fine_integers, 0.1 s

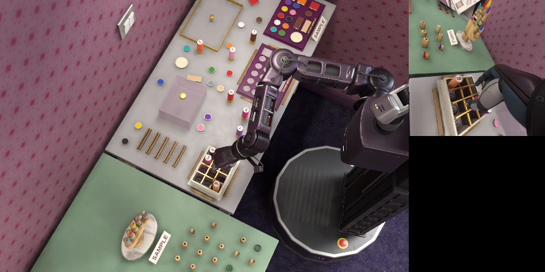R 499 159 121, 4 0 -100, 91 42 3, 22, tips 13 15 104, 13 63 105, 5 36 62, -8 34 56, -18 33 51. Base. Camera 474 688 1801, 6 -35 -94, -98 -21 2
49875,15937,12065,16716,26276,360,2194,1266,1531,10442,1277,6337,10536,503,3633,6220,-827,3371,5559,-1812,3306,5050,0,0,0

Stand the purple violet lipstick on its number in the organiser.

48991,10694,12024,16777,26383,202,2219,1277,1467,10442,1273,6354,10533,498,3635,6231,-828,3372,5562,-1759,3296,5027,20,0,1
